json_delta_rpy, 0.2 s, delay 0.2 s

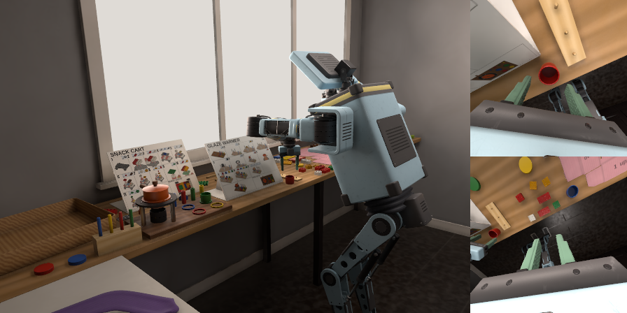R 377 -350 320, 0 0 -100, -26 -97 0, 31. L 430 -20 88, -1 0 -100, -68 -74 1, 68. Base. Camera -681 1475 584, 70 -68 -22, -70 -71 -4

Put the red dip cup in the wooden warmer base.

{"left": {"position": {"x": 1.5, "y": -1.6, "z": -15.0}}}
